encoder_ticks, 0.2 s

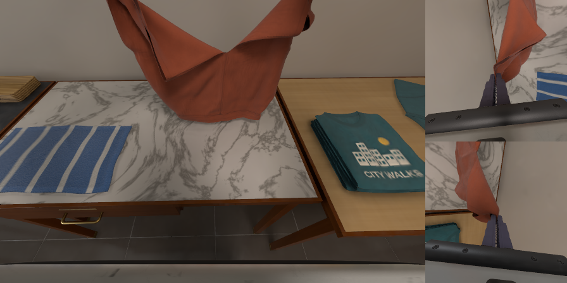R joints 131 33 -104 73 -84 79 -53, 642 -223 626, 62 1 -78, 78 2 62, 4. L joints 132 33 -103 76 -86 80 -47, 632 216 626, 63 1 -78, -78 -2 -63, 4. Torso joints 366. Base. Head 0 52. Camera 146 0 683, 62 0 -79, 0 -100 0
3541,2426,869,2874,1096,2942,1449,4,3545,2427,881,2911,1073,2962,1512,4,366,0,0,2048,2048,2639

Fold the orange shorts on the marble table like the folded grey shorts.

3550,2454,869,2944,1107,2964,1488,1,3565,2464,865,2982,1096,2977,1539,0,367,0,0,2048,2048,2637
